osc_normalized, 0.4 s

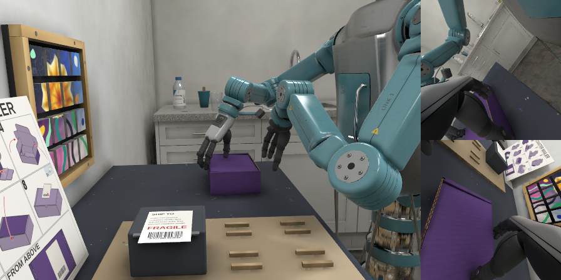R 476 -154 69, 10 -29 -95, 63 76 -16, 82, tips 17 -1 125, 20 95 125, 4 96 125. L 323 -58 89, 22 -8 -97, -4 99 -9, 83, tips 15 2 125, 21 -96 125, 4 -97 125. Base. Camera 468 878 322, 2 -98 -18, -100 -2 -2

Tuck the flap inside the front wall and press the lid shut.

[0.002, 0.002, 0.019, 0.045, -0.038, -0.025, -0.41, -0.006, -0.008, -0.003, 0.005, 0.006, -0.001, 0.000, 0.000, 0.000, -0.004, -0.002, 0.001, -0.001, 0.007, 0.001, -0.73, 0.000, 0.000, 0.000, 0.000, 0.000, 0.000, 0.000, 0.000, 0.000, 0.000, 0.000, 0.000]
